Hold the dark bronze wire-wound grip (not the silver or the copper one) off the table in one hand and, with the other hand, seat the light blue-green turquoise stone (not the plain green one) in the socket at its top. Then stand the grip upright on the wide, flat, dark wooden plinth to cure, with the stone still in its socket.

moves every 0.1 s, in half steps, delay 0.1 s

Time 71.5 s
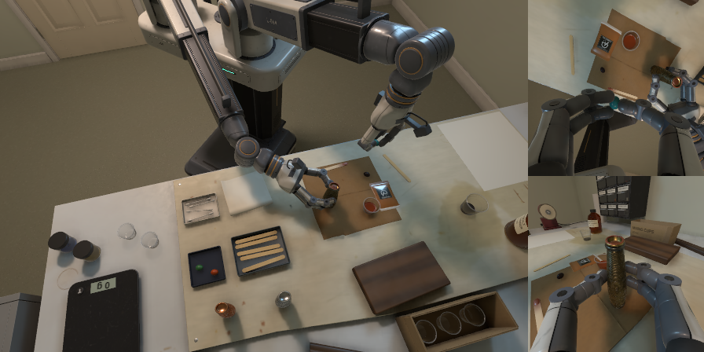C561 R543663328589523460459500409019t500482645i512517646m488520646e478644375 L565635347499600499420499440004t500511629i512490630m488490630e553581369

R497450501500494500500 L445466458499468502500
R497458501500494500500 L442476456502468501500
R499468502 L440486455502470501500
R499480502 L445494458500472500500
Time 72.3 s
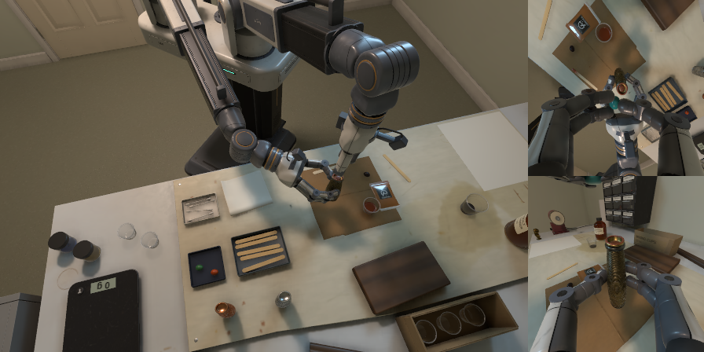C561 R543653328591523465464500407019t500482645i512517646m488520646e476634373 L544630330499600499451498413004t500511629i512490630m488490630e535575353

hold
hold
L501496503499500502500
Lt500496499i500505497m500505497
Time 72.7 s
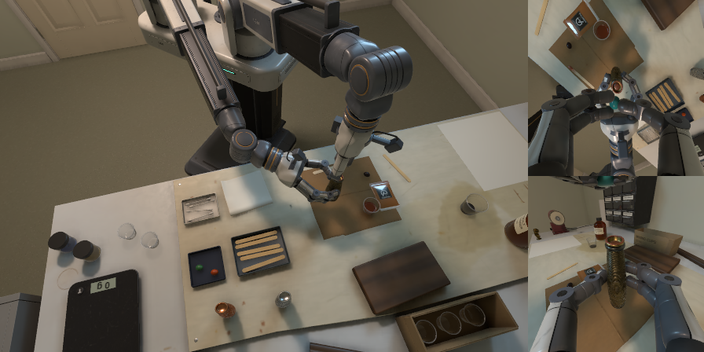C561 R543653328591523465464500407019t500482645i512517646m488520646e476634373 L543630329499600499453498412004t500511629i512490630m488490630e533576352

hold
L499500502
L502512496500496500500
L504524493499494497500
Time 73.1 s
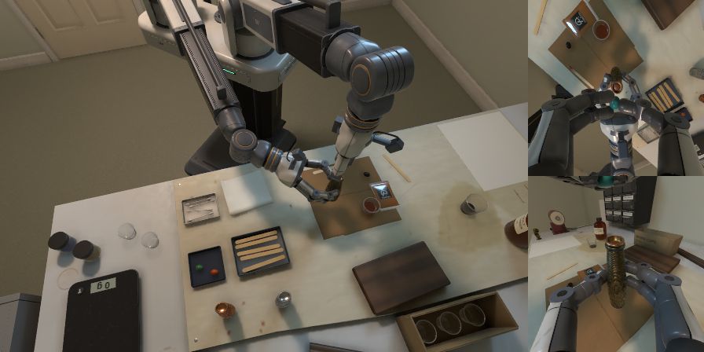C561 R543653328591523465464500407019t500482645i512517646m488520646e476634373 L543631329498600498453498412004t500511629i512490630m488490630e534576352

L504532493499490497500
L502534496498490499500
L500526500500492500500
L496514503
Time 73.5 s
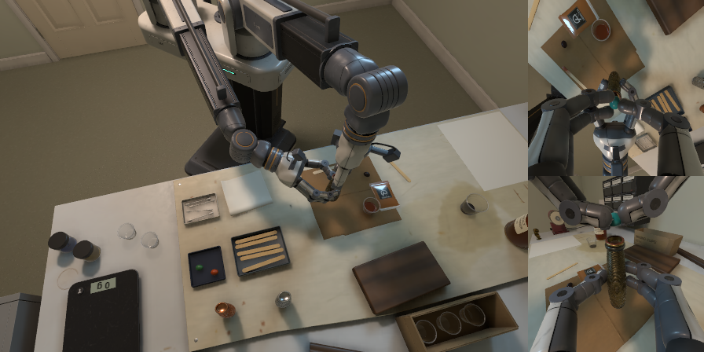C561 R543653328591523465464500407019t500482645i512517646m488520646e476634373 L544637327499600498458498409004t500511629i512490630m488490630e534581351

L496508503
L496506503
L498502504
L498500504
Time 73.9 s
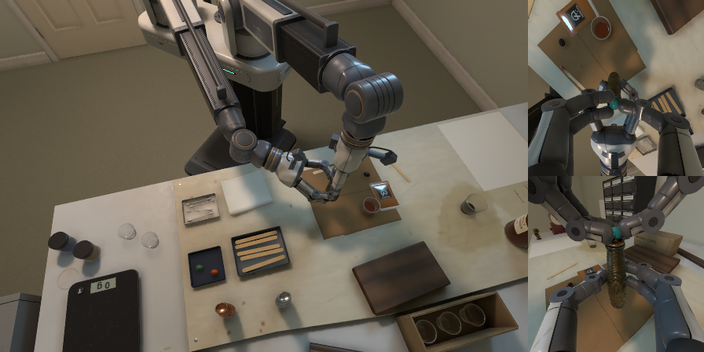C561 R543653328591523465464500407019t500482645i512517646m488520646e476634373 L544640327500600498460498408004t500511629i512490630m488490630e534584351

hold
Lt500498500i500504498m500504498
hold
hold
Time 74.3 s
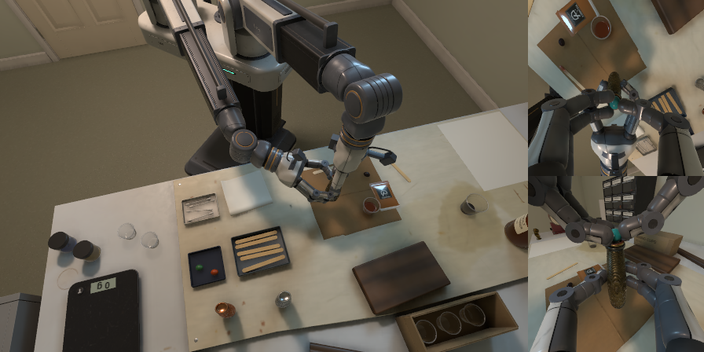C561 R543653328591523465464500407019t500482645i512517646m488520646e476635373 L543640328500600498460498408004t500511629i512490630m488490630e534584351

hold
L496498503
hold
hold
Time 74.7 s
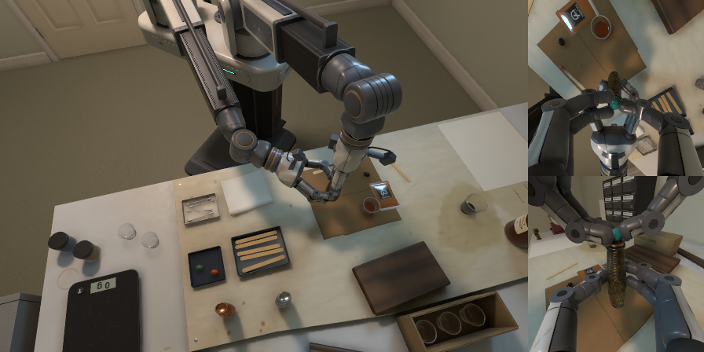C561 R543653328591523465464500407019t500482645i512517646m488520646e476635373 L543640328500600498460498408004t500511630i512490630m488490631e534584351

hold
Lt500499500i500502499m500502499
Lt500500499i500501500m500501500
Lt500502500i500498500m500498500
Lt500503500i500497500m500497500
Lt500504500i500495500m500495500
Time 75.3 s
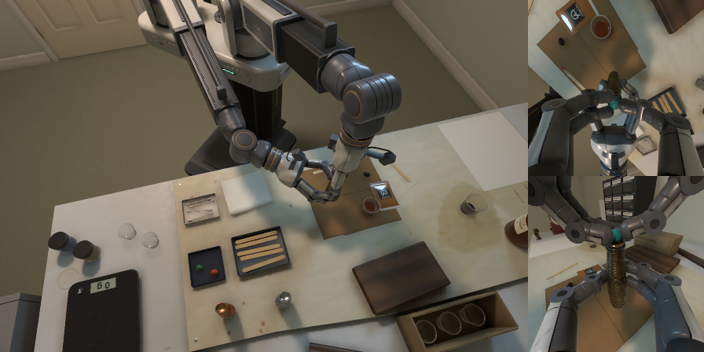C561 R543653328591523465464500407019t500482645i512517646m488520646e476635373 L543640328500600498460498408005t500512630i512490630m488490631e533584351

Lt500507501i500492500m500493500
Lt500505500i500492501m500494500
Li500493501m500494500
hold
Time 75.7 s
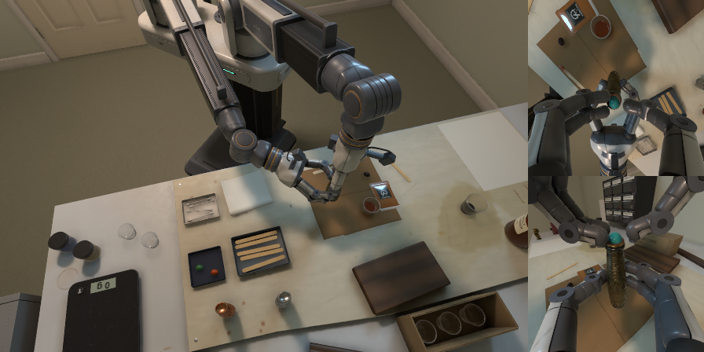C561 R543653328591523465464500407019t500482645i512517646m488519646e476635373 L543640328500600498460498408018t500518630i512484630m488484630e533584351

Rt500520491i500485494m500483494 Li500499500m500499500
Rt500519492 L499494502i500502500
L499490502m500501500
Ri500486494 L500486504
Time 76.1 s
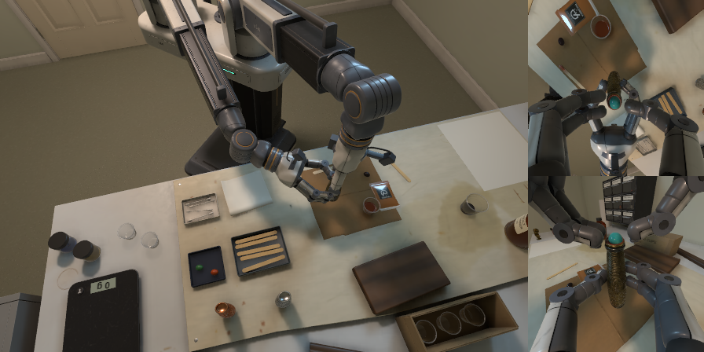C561 R543653328591523465464500407019t500482645i512517646m488519646e476634373 L543640328500600498460498408022t500519629i512480631m488481630e533584351

L499484506
L504486514
L512492525
L512498527
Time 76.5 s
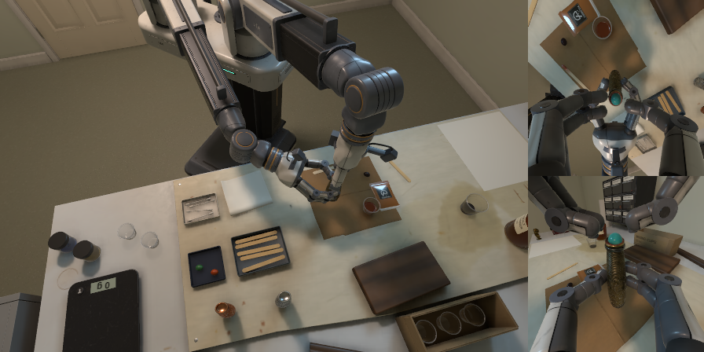C561 R543653328591523465464500407019t500482645i512517646m488519646e476634373 L543638329500600498460498408021t500519629i512482631m488482630e534582352

L505500519
L502502508
L501504503
hold
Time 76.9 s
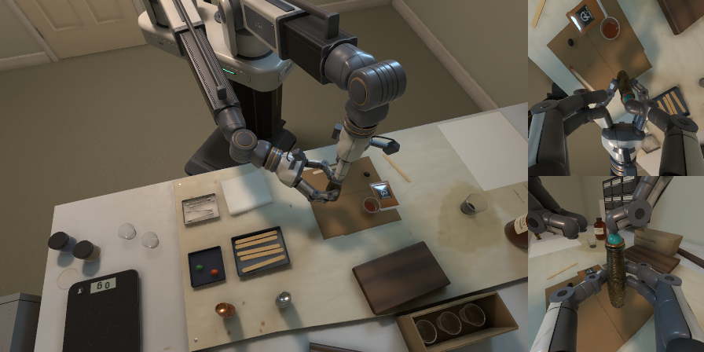C561 R543653328591523465464500407019t500482645i512517646m488519647e476634373 L545638332500600498460498408021t500519629i512482631m488482630e535583356

L499500502
L498496504
L498488504
L496480503
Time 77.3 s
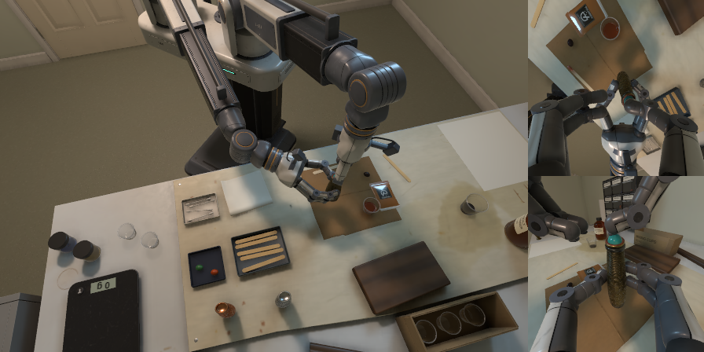C561 R543653328591523465464500407019t500482645i512517646m488519647e476635373 L545639332500600498460498408020t500519629i512482631m488482630e535583356

L494476503
L493462505
L489444508
L489446508
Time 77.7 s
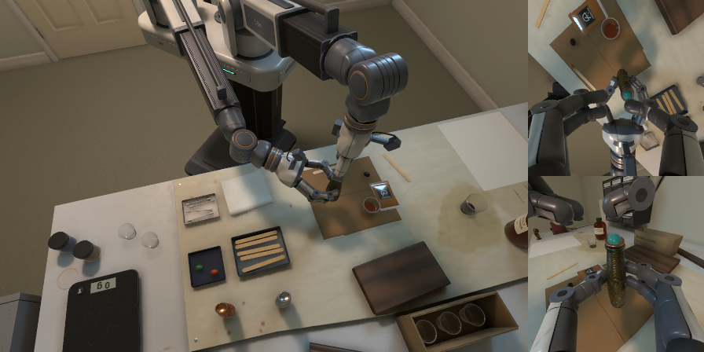C561 R543653328591523465464500407019t500482645i512517646m488519647e476634373 L545634333500600498460498408020t500519629i512482631m488482630e534579356

L493470505
hold
hold
hold
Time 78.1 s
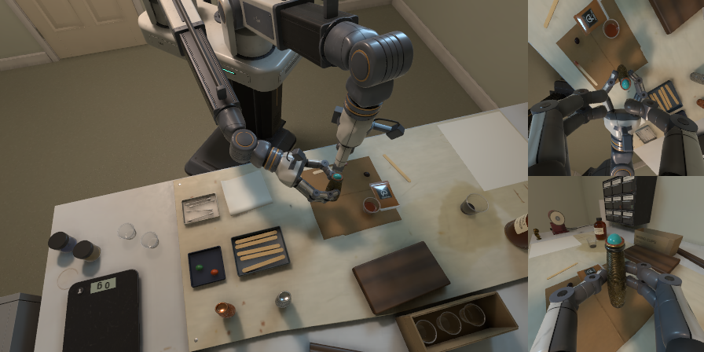C561 R543653328591523465464500407019t500482645i512517646m488519646e476634373 L543628333500600498460498408020t500519629i512482631m488482630e533574356

hold
R499508502 L499496502
R499520502501500503500
R499534502503500504500
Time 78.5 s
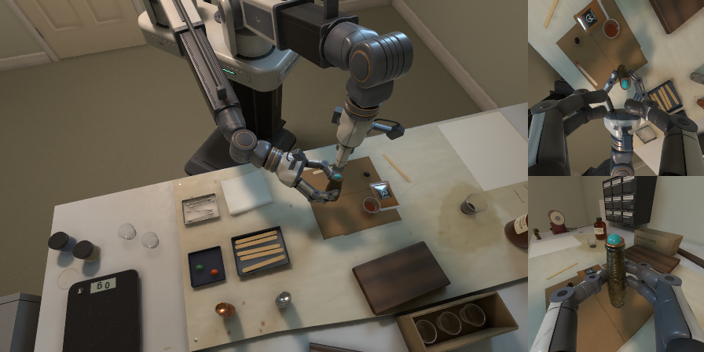C561 R543653328591523465464500407019t500482645i512517646m488519646e476635373 L543628333500600498460498408020t500519629i512482631m488482630e534574356

R499538502503500504500
R500538500502500505500
R499532502
R499522502501500503500
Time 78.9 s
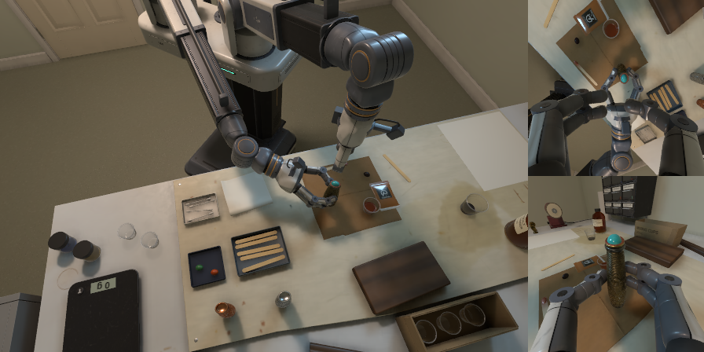C561 R543662328590526465464500407019t500482645i512517646m488519646e477641372 L543628333500600498460498408020t500519629i512482631m488482630e534574356

R499514502
R499508502
R499506502
R499504502
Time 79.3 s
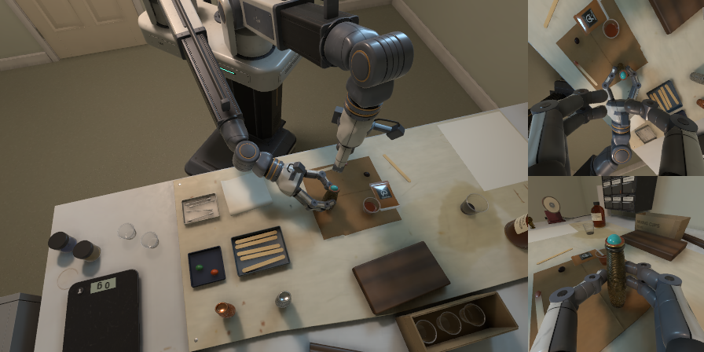C561 R543667328590527465464500407019t500482645i512517646m488519646e477644372 L543628333500600498460498408020t500519629i512482631m488482630e534574356

R498504504
hold
R499502502
hold
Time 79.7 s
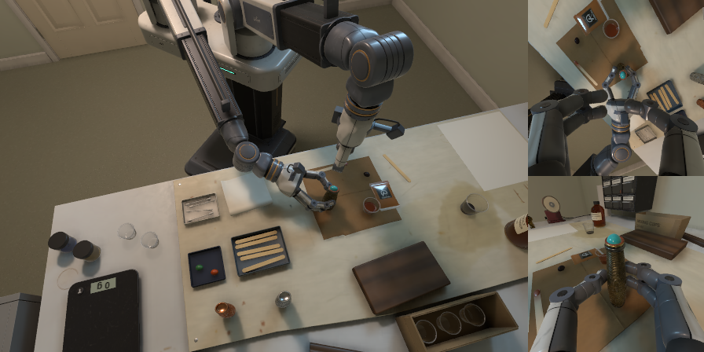C561 R543667328590527465464500407019t500482645i512517646m488520647e477644372 L543627333500600498460498408020t500519629i512482631m488482630e534574356

hold
Lt500502502i500498502m500498502
Lt500513511i500486511m500487511
Lt500533518i500466517m500467517
Lt500546514i500457514m500457514
Lt500538505i500463505m500463505
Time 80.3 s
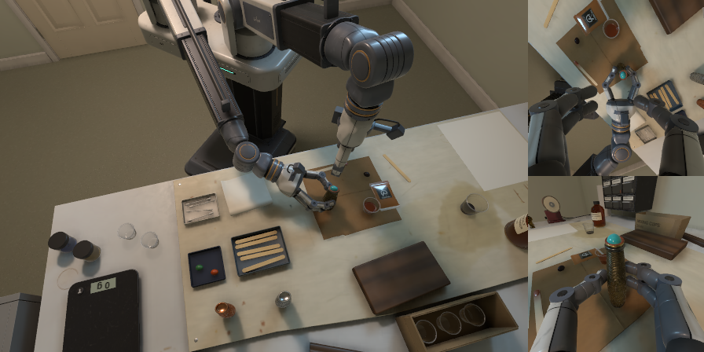C561 R543667328590527465464500407019t500482645i512517646m488520646e477644372 L543628333500600498460498408066t500541645i512459646m488459646e534574356

hold
Lt500511498i500488498m500487498
Lt500506498
Li500496499m500496499
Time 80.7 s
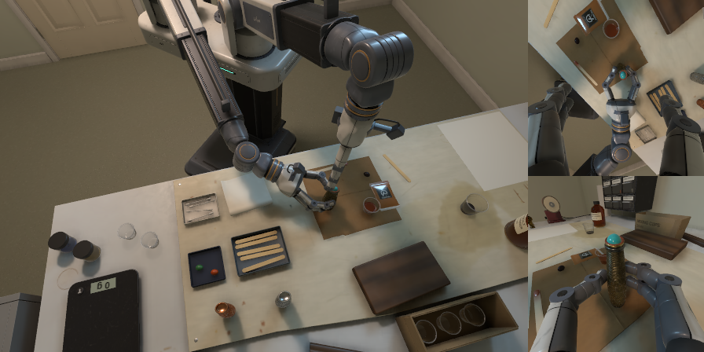C561 R543667328590527465464500407019t500482645i512517646m488520646e477644372 L543628333500600498460498408126t500573646i512428647m488428647e534574356

hold
Rt500510496i500492497m500491497 L499498502500506500500t500492500i500508500m500509500
Rt500501500i500499500m500499500 L500498500498518499500t500487500i500512500m500512500
R499500502t500499500i500501500m500501500 L502496501498528499500t500488500i500511500m500511500
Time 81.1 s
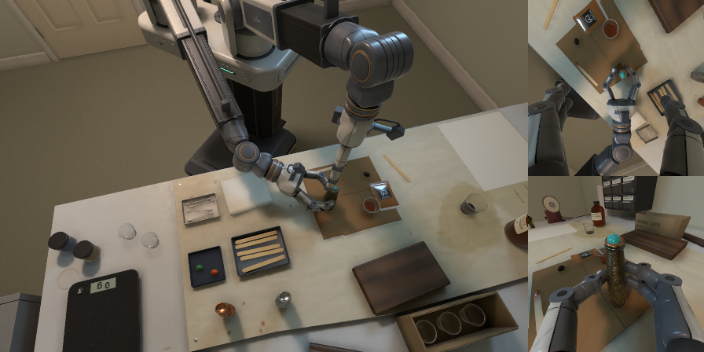C561 R543667328590527465464500407020t500481645i512518646m488520647e477644372 L543628333500600498457498410121t500570646i512431647m488432647e534574356

Rt500498500i500503500m500503500 L504496500499534497500t500492499i500510499m500511499
R495498504t500497500i500504500m500504500 L504496500499538497500t500494500i500510500m500511500
R488496505t500492500i500508500m500508500 L504498500497538496500t500495500i500510500m500511500
R476490510t500484500i500515500m500514500 L505498503495538497500t500494500i500511500m500512500
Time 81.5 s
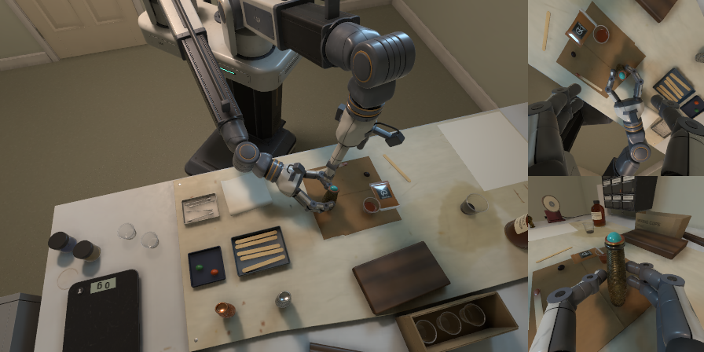C561 R543668328590527465464500407026t500479646i512520646m488523647e477645372 L544628333500600498438498421098t500559646i512444647m488444647e534574356

R464486516m500511500 L505498503495538497500t500493500i500511500m500512500
R453480522i500509500 L505498503494538494500t500492500i500511500m500512500
R446478523 L506498501492538493500t500492500i500511500m500505500
R444472524 L507500504491538495500t500492500i500505500m500505500
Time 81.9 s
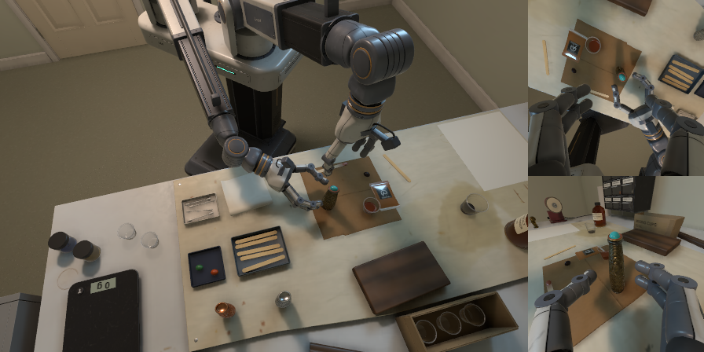C561 R535665331590527465463500407054t500463646i512535646m488535647e471643375 L546628333503600493417498445074t500550646i512458647m488460647e534574358

R444466524 L507500504491536495500t500491500i500504500m500504500
R442460523 L509502505489536496500t500491500m500503500
R444454524 L507502504487536495500t500499500i500504500m500503500
R449452522 L509504505486536497500t500497499i500506499m500506499
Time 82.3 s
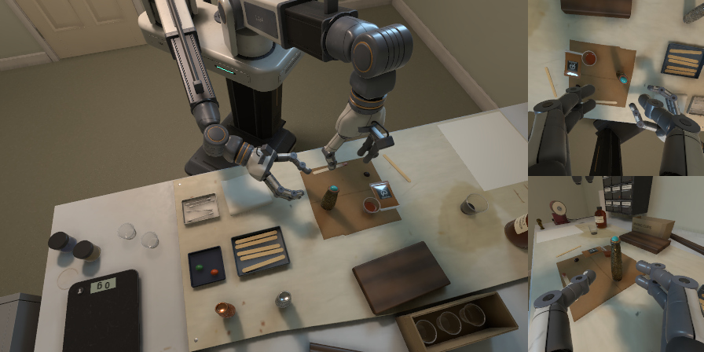C561 R524659335590527465463500407056t500463646i512536646m488536647e460637380 L548628333503599487406498466060t500541646i512463647m488463647e535575362

R457452520 L509504505484534496500t500498500i500501500m500501500
R464458515 L510506508481534497500t500494499i500502499m500502499
R475466512 L510506508479534497500t500498500i500497500m500497500
R484478507 L511508509477532501500
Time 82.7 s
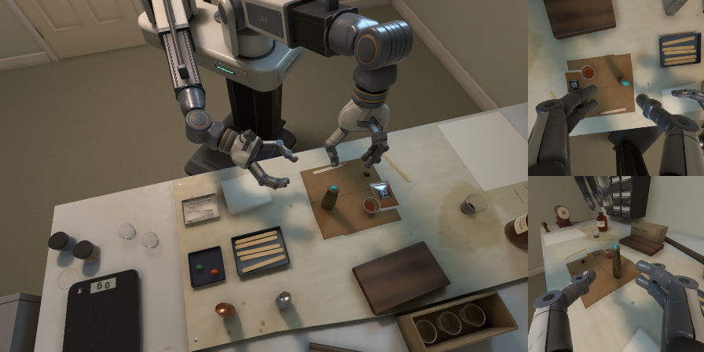C561 R514649339589527465463500407056t500463646i512536646m488536647e452629385 L550630334500596473400499495053t500536645i512467646m488467646e537578369

R493490505 L510512510474528502500
L509516512473526503500
R499496502 L509518512470524504500
L509522509468522505500
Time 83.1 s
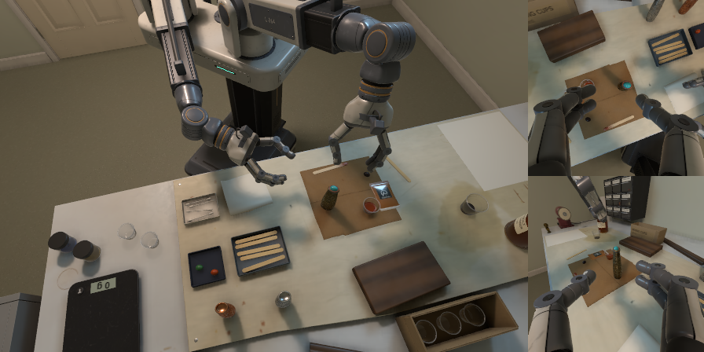C561 R513647340590527465464500407056t500463646i512536646m488536647e450627386 L552633335493591459401499514055t500537645i512464647m488464646e542584380

L508526511467520507500
L507528513466516508500
L504532514465512510500
L502536513464510512500
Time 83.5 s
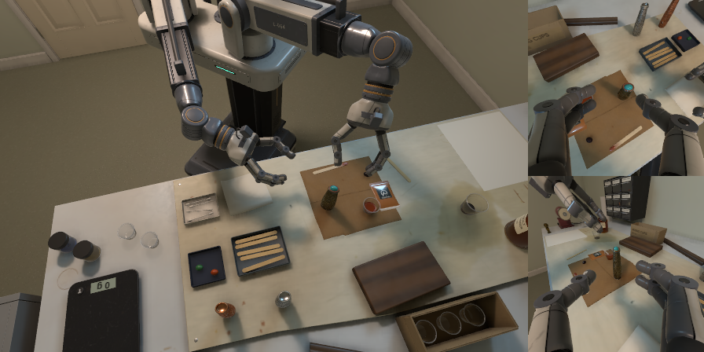C561 R513647340590527465464500407056t500463646i512536646m488536647e451627385 L554639336480576438404500529055t500537645i512464647m488464646e548595391

L499538513464510512500
L498542512464508512500
L496544511463504514500
L493548512464502515500
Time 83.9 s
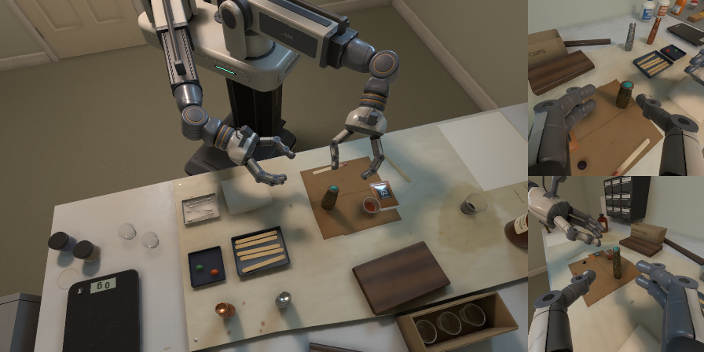C561 R513647340590527465464500407056t500463646i512536646m488536647e451627385 L553648338470555422407500536055t500537645i512464647m488464646e552611401

L491550511464502515500
L490552510463502514500
L489554512463500514500
L487550511467498514500
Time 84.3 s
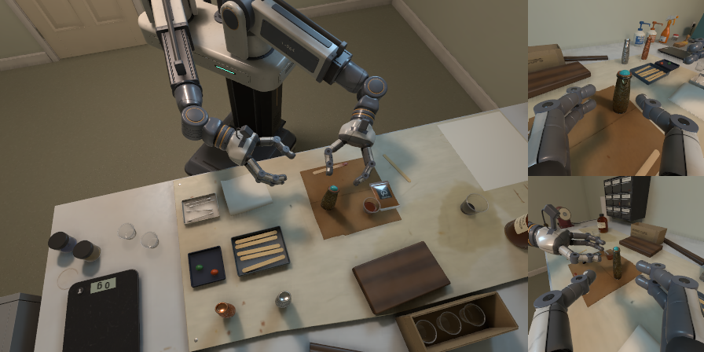C561 R513647340590527465464500407056t500463646i512536646m488536647e451627385 L552657340465532412407500537055t500537645i512464647m488464646e554631408

L489542508474498511500
L490528506481500505500
L494512503
hold
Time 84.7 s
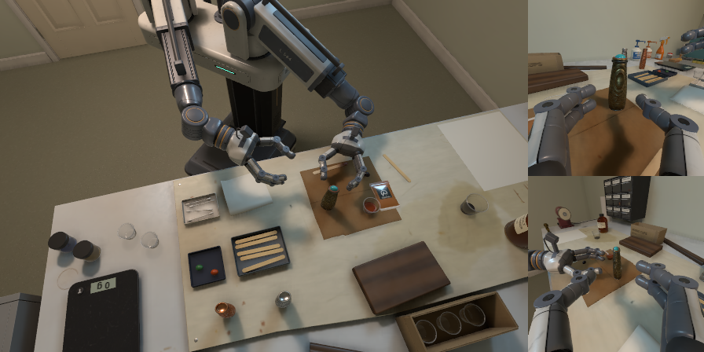C561 R513647340590527465464500407056t500463646i512536646m488536647e451627385 L549667341464510407407500536055t500537645i512464647m488464646e553648411

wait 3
L497498501
hold
L497498501
hold
hold
L491498491t500497500i500504500m500504500
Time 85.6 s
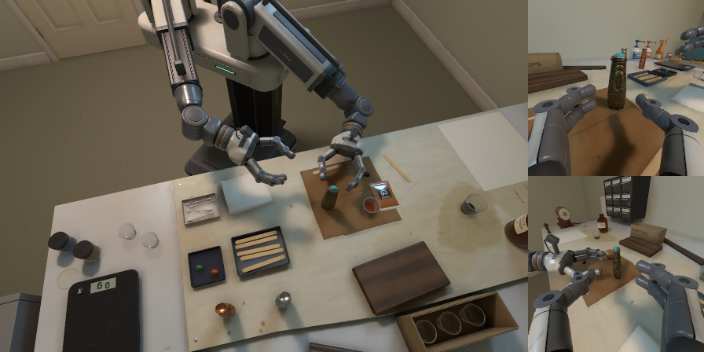C561 R513647340590527465464500407056t500463646i512536646m488536647e451627385 L549667341464511407407500536055t500537645i512464647m488464646e553649411

L485498478i500502500m500502500
L481500469499498502500i500503500m500503500
L480500466t500497500i500502500
L483500468t500494499i500505499m500505499
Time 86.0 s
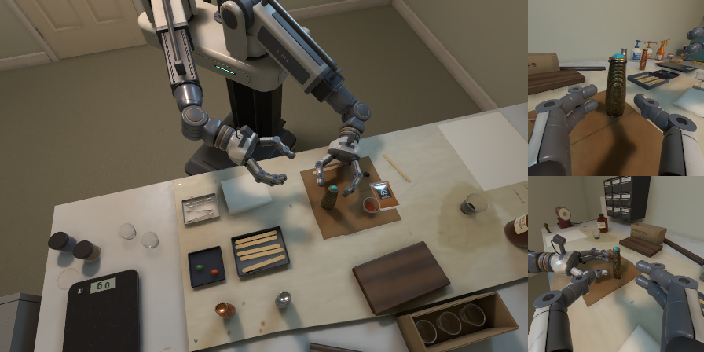C561 R513647340590527465464500407056t500463646i512536646m488536647e451627385 L546667336465510407406500535050t500534645i512467647m488467646e551650407

L486498472500498500500t500499500i500501500m500501500
L488498480t500501500
L492500486
hold
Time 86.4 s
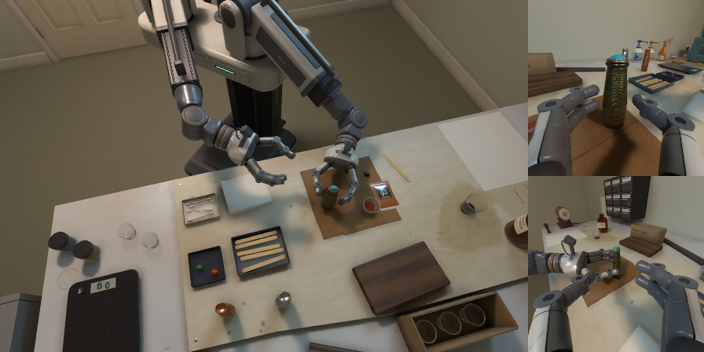C561 R513647340590527465464500407056t500463646i512536646m488536647e451627385 L544668330465510407406500535046t500532645i512469646m488469646e548650402

L498498499
L499496502
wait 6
L503496504t500492500i500508500m500508500
Lt500489500i500512500m500511500
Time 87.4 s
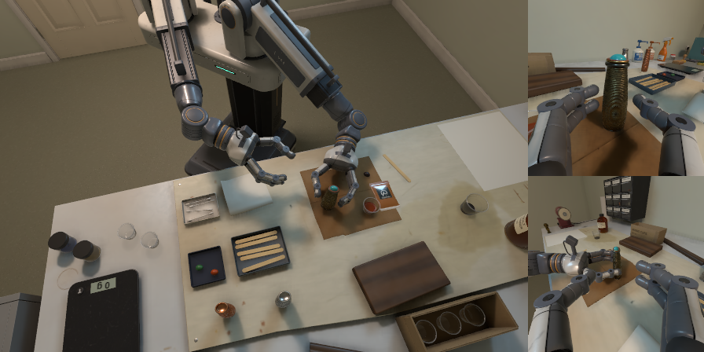C561 R513647340590527465464500407056t500463646i512536646m488536647e451627385 L544668329466510407406500535047t500532645i512469647m488468646e548650402

L502496505t500489500i500512500m500511500
Lt500493500i500511500m500511500
Lt500495498i500502499m500503499
Lt500488495i500506497m500508497
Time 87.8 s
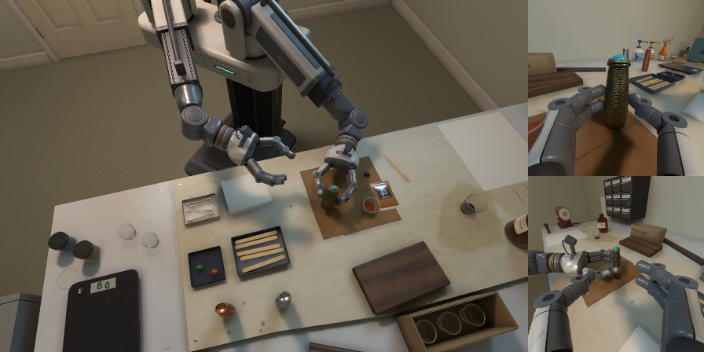C561 R513647340590527465464500407056t500463646i512536646m488536647e451627385 L544668330466510407406500535031t500525646i512479648m488477648e549650402

Lt500482493i500510495m500511495
Lt500484494m500512496
L499492502t500483494i500512496m500514496
L499486502
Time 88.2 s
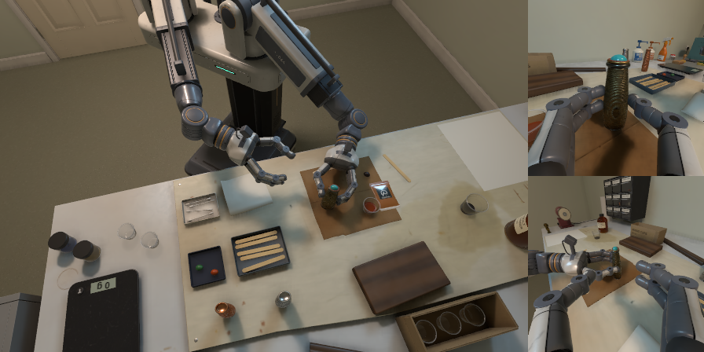C561 R513647340590527465464500407056t500463646i512536646m488536647e451627385 L544668330466510407406500535029t500523645i512478646m488476646e549650402

L497470501
L497460501
L499470502
L499486502
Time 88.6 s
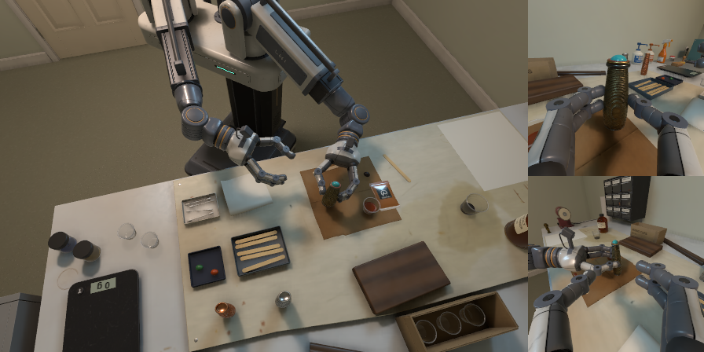C561 R513647340590527465464500407056t500463646i512536646m488536647e451627385 L544662330466510407406500535029t500523645i512479646m488476646e548646402

hold
hold
L506486494
L515476481
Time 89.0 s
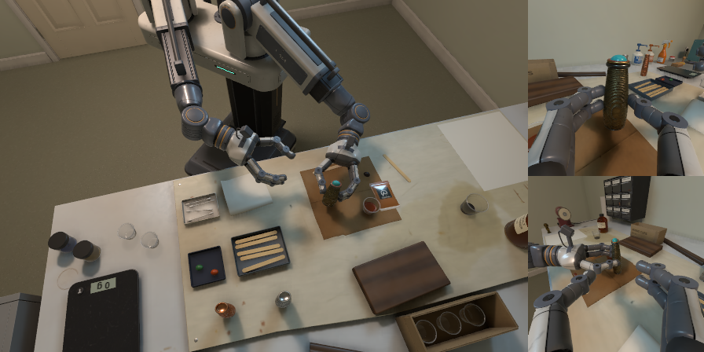C561 R513647340590527465464500407056t500463646i512536646m488536647e451627385 L544662330466510407406500535029t500523645i512479646m488476646e548645402

L528468465
L540468453
L550468443
L555472434
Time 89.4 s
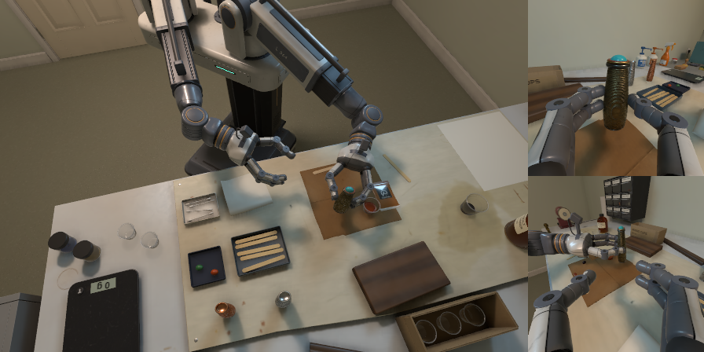C561 R513647340590527465464500407056t500463646i512536646m488536647e451627385 L550657323465510407406500535029t500523645i512479646m488476646e554642396

L557478431
L559482430501500498500
L559486430
L560492428
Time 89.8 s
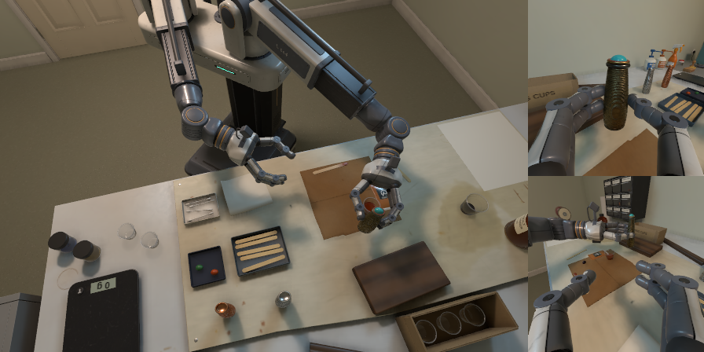C561 R513647340590527465464500407056t500463646i512536646m488536647e450627386 L564652306465511407406500535029t500523645i512479646m488476646e566639382

L560500428500498500500
L558506432
L553514438
L543522446
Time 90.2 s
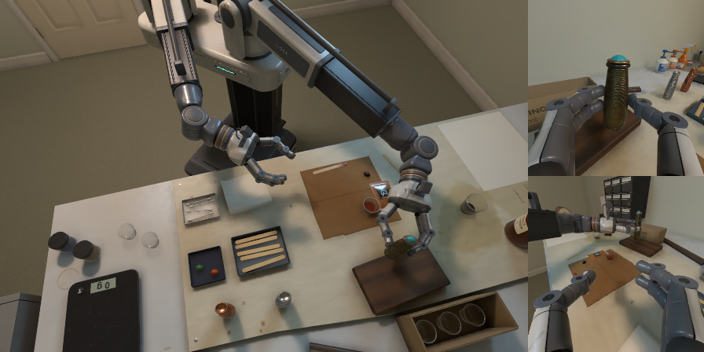C561 R513647340590527465464500407056t500463646i512536646m488536647e450627386 L575653293465511407406500535029t500523645i512479646m488476646e579640367

L529528464
L517530482
L507522495
L503512499
